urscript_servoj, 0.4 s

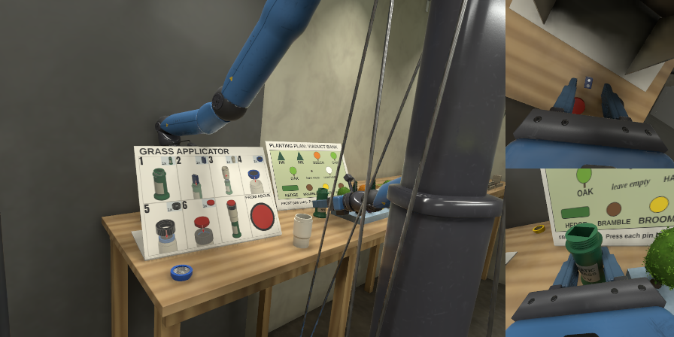R joints -15 -8 65 139 -20 35, 487 -51 51, 83 46 -31, 48 -87 0, 43. L joints 37 32 49 1 -101 4, 443 485 101, -26 -23 -94, -66 75 0, 47. Torso joints 845. Base. Camera -559 440 372, 96 -19 -18, -18 -98 7
servoj([-0.2697, -0.1451, 1.1352, 2.4196, -0.3420, 0.6146]) # right
rq_move(137) # right
servoj([0.6493, 0.5531, 0.8528, 0.0228, -1.7590, 0.0678]) # left
rq_move(128) # left
set_torso([0.845])
set_base([0.000, 0.000, 0.0000])

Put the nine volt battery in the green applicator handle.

servoj([-0.2702, -0.1431, 1.1316, 2.4249, -0.3431, 0.6101]) # right
rq_move(163) # right
servoj([0.6531, 0.5492, 0.8498, 0.0241, -1.7446, 0.0631]) # left
set_base([0.000, 0.000, 0.0002])
